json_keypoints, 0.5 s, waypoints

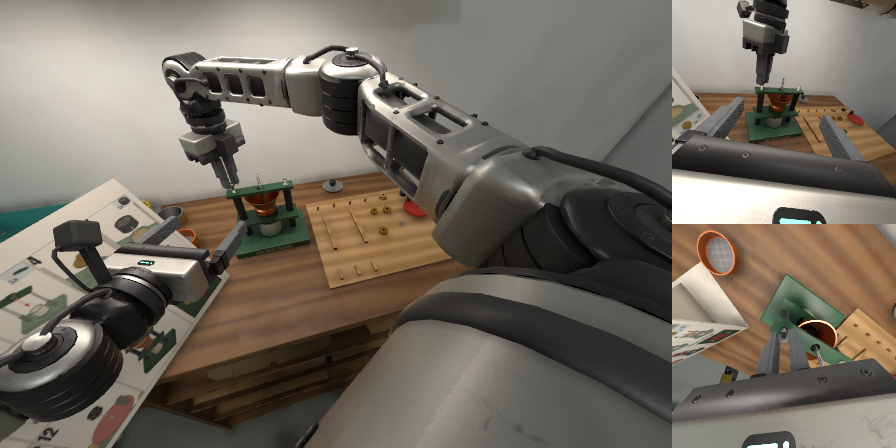R 597 -196 200, 0 0 -100, 30 -95 0, 14. L 431 -88 241, 63 -76 -17, -77 -64 0, 106. Base. Head -44 44. Camera 99 -57 500, 52 -50 -69, -70 -72 0
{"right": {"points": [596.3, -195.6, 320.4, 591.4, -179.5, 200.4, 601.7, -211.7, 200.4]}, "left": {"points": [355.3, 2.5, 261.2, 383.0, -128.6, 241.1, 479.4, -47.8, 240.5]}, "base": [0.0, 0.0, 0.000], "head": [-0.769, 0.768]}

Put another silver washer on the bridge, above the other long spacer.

{"right": {"points": [595.8, -195.5, 314.0, 593.0, -185.9, 194.0, 599.1, -205.1, 194.0]}, "left": {"points": [355.0, 2.4, 261.2, 382.8, -128.7, 241.2, 479.1, -47.9, 240.6]}}
